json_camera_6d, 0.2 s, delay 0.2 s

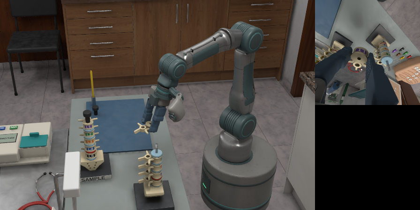R -17 86 1611, -28 88 37, 51 47 -72, 41. Base. Camera 2044, 0 -85 -53
{"arm": {"position": [-0.017, 0.086, 1.611], "rotation": [0.813, 0.012, 0.582, 0.510, 0.468, -0.722], "gripper": 0.041}, "base": [0.000, 0.000, 0.000]}

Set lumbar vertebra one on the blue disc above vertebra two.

{"arm": {"position": [-0.006, 0.085, 1.522], "rotation": [0.916, 0.150, 0.371, 0.249, 0.512, -0.822], "gripper": 0.031}, "base": [0.000, 0.000, 0.000]}
